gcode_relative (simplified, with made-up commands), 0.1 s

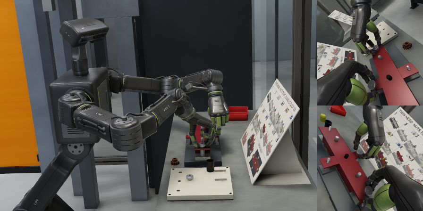R 486 -117 85, 0 0 -100, 89 46 0, 24, tips 14 27 124, 24 67 125, 5 66 125, -9 41 57, -22 41 53. L 538 8 86, 0 1 -100, -14 99 1, 24, tips 15 -28 124, 24 -67 126, 6 -66 125, -9 -40 58, -22 -40 53. Base. Camera 525 -1689 703, -12 95 -28, 99 10 -7

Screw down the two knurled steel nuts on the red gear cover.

T1 G91 G1 X0.1 Y-0.7 Z0.0 A0.0 B-0.2 C9.2 S25.8
T1 M100 (middle) 1.0 0.8 0.0
T1 M100 (ring) 0.0 0.7 3.5
T2 G91 G1 X-0.6 Y0.1 Z0.0 A-0.1 B0.1 C9.5 S23.5
